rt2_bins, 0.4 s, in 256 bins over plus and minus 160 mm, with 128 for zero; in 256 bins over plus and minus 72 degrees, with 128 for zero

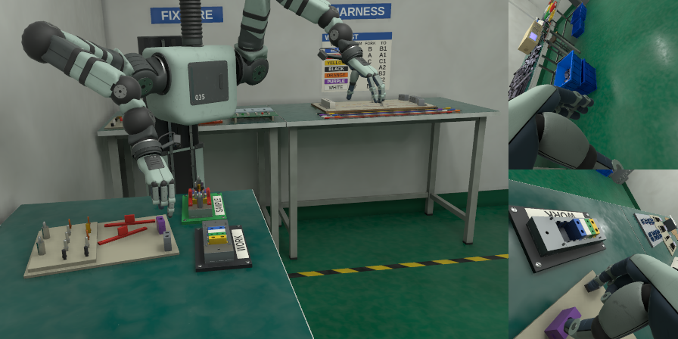R 454 -366 64, 0 1 -100, 98 -21 0, 27, tips 12 12 105, 13 66 106, 6 37 62, -8 34 55. L 481 289 236, 0 0 -100, -100 0 0, 81, tips 13 10 103, 18 -89 104, 3 -89 105, -11 -90 102. Base. Camera 1299 -837 416, -73 63 -27, 66 75 -3

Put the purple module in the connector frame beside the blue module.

0 118 125 120 128 129 118 168 128 128 128 128 128 128 128 128 128 128 128 128 128 128 128 128 128 128 0 128 128 128 128 128 128 128 128 128 128 128 128 128 128 128
